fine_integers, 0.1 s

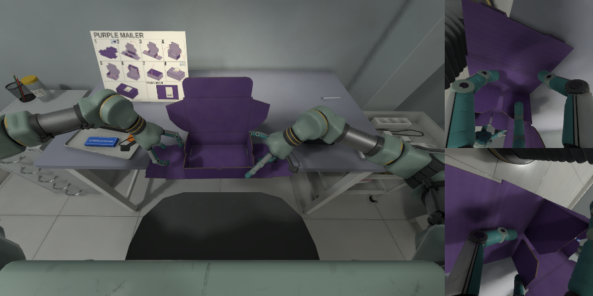R 436 -128 766, 4 54 -84, 10 83 54, 136, tips 0 -12 139, 98 54 127, -91 52 133. L 459 197 788, 9 -37 -92, 62 74 -24, 74, tips 0 45 147, 39 -22 147, -39 -23 147. Base. Head 0 53. Camera 98 1 1287, 60 0 -80, 0 -100 0
43598,-12838,76590,1651,30008,8846,13648,0,-1220,13919,9771,5434,12734,-9107,5171,13265,45878,19724,78774,9355,27359,-4855,7442,0,4505,14695,3943,-2250,14681,-3916,-2254,14689,0,0,0,4,9252

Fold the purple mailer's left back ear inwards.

43490,-12904,75806,1770,30078,8839,14137,0,-2851,14427,9313,5365,13090,-8518,5102,13637,45906,19717,78752,9354,27364,-4855,7439,0,4518,14707,3939,-2305,14668,-3967,-2244,14652,13,5,1,-1,9249
